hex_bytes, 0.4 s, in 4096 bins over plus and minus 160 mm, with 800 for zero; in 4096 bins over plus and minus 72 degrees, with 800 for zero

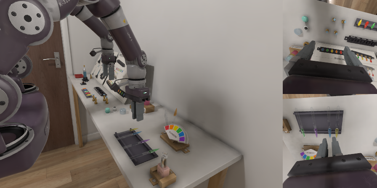R -4 295 563, 6 100 -8, -63 9 77, 18. L -187 214 910, 0 100 0, -50 0 87, 94. Base. Camera 1231, 1 33 94, 100 -4 0

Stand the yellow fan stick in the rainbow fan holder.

98F97E9B776D9708D7D02800800800800800800000800800800
